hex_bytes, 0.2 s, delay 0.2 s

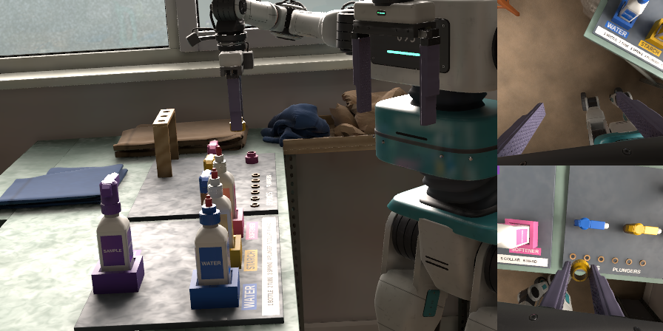R -51 406 1793, 0 100 1, 6 -1 100, 33. L 209 277 1241, 0 100 0, -57 0 82, 128. Base. Camera 610, -2 27 96, 100 6 0

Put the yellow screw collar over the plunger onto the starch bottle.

8695ED76F80F80F63ED1C800800800800800800000800800800
